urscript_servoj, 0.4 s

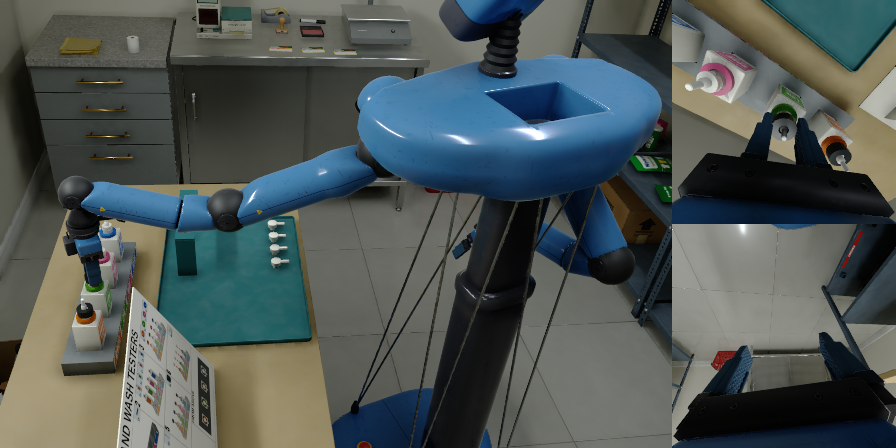R joints -4 -60 143 -3 -52 6, 211 -215 18, 52 0 -85, 0 100 0, 94. L joints 69 59 45 0 -104 25, 311 819 155, 0 0 -100, -100 -8 0, 33. Torso joints 683. Base. Camera -945 868 1160, 72 -39 -58, -43 -90 7
servoj([-0.0773, -1.0500, 2.4975, -0.0550, -0.9014, 0.1000]) # right
rq_move(0) # right
servoj([1.2058, 1.0234, 0.7856, 0.0023, -1.8099, 0.4426]) # left
rq_move(167) # left
set_torso([0.683])
set_base([0.000, 0.000, 0.0000])

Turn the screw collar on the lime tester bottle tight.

servoj([-0.0783, -1.0494, 2.4974, -0.0554, -0.9021, 0.1011]) # right
servoj([1.2062, 1.0309, 0.7689, 0.0028, -1.7995, -0.4289]) # left
rq_move(255) # left
set_base([0.000, 0.000, 0.0002])
